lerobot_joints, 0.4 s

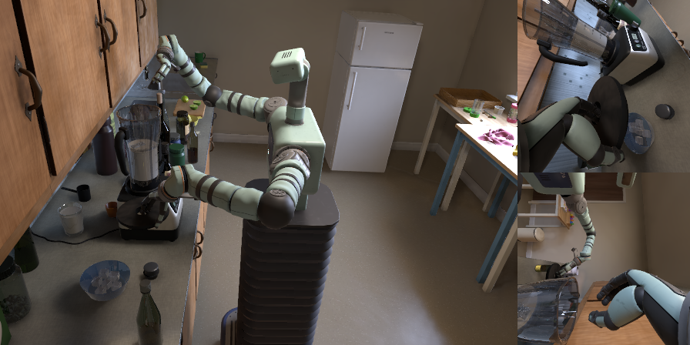R joints 77 44 -11 77 145 -100 -41, 498 -114 576, 47 60 -65, -49 79 37, 20, tips 12 23 105, 18 56 105, 3 56 105. L joints 53 97 -50 122 98 -52 3, 443 330 294, 28 25 -93, -65 76 1, 49, tips 12 -8 104, 18 -68 105, 4 -71 105. Torso joints 413. Base. Camera 212 1310 1036, -7 -86 -50, -100 4 7
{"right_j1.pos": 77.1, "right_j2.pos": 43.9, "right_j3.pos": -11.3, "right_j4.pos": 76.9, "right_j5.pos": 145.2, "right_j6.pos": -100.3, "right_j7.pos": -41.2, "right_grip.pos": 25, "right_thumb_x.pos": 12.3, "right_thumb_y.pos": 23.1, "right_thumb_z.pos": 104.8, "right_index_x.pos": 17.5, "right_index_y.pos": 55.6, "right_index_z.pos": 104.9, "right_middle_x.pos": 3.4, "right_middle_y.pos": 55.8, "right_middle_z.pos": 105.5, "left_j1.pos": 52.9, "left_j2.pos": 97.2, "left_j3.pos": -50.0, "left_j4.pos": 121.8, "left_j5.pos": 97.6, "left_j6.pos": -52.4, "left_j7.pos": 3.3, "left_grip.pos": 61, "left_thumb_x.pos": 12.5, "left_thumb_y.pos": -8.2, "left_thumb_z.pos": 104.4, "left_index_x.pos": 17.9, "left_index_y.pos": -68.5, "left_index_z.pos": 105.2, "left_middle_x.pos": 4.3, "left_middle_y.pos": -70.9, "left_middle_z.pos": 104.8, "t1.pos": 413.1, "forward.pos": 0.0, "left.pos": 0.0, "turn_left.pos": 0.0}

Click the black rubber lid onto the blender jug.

{"right_j1.pos": 77.1, "right_j2.pos": 44.0, "right_j3.pos": -11.3, "right_j4.pos": 77.0, "right_j5.pos": 145.3, "right_j6.pos": -100.3, "right_j7.pos": -41.2, "right_grip.pos": 24, "right_thumb_x.pos": 12.5, "right_thumb_y.pos": 23.1, "right_thumb_z.pos": 104.8, "right_index_x.pos": 17.7, "right_index_y.pos": 56.2, "right_index_z.pos": 104.9, "right_middle_x.pos": 3.4, "right_middle_y.pos": 55.8, "right_middle_z.pos": 105.7, "left_j1.pos": 68.4, "left_j2.pos": 89.5, "left_j3.pos": -46.9, "left_j4.pos": 116.2, "left_j5.pos": 109.6, "left_j6.pos": -72.5, "left_j7.pos": 11.6, "left_grip.pos": 42, "left_thumb_x.pos": 16.6, "left_thumb_y.pos": -50.0, "left_thumb_z.pos": 90.5, "left_index_x.pos": 17.2, "left_index_y.pos": -39.8, "left_index_z.pos": 97.2, "left_middle_x.pos": 3.8, "left_middle_y.pos": -54.1, "left_middle_z.pos": 100.9, "t1.pos": 413.1, "forward.pos": 0.0, "left.pos": -0.1, "turn_left.pos": 0.0}
